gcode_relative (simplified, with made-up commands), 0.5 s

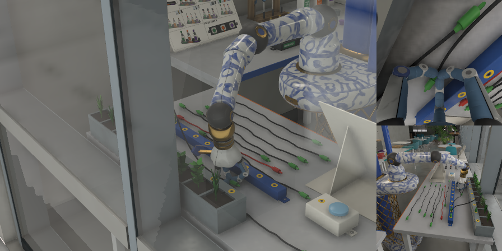R 610 172 0, -18 -7 -98, -97 -14 19, 2, tips 0 -12 130, 2 3 132, -9 6 131. Base. Camera 1569 1372 1013, -50 -73 -47, -81 58 -5

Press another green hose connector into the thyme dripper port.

G91 G1 X0.3 Y-1.1 Z27.6 A0.0 B0.0 C0.0 S0.1
M100 (thumb) 0.0 -4.3 3.0
M100 (index) 5.9 3.8 6.7
M100 (middle) -6.0 3.1 5.7
